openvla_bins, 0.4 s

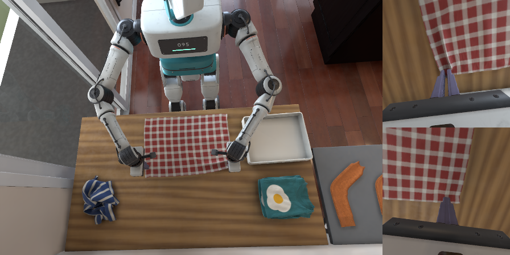R -234 206 1074, 7 36 93, 3 93 -36, 0. L 197 181 1050, 8 35 93, -3 -93 36, 9. Base. Camera 1899, -7 -30 -95

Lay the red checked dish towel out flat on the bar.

127 118 122 123 128 128 0 127 118 122 123 127 129 12 128 128 128
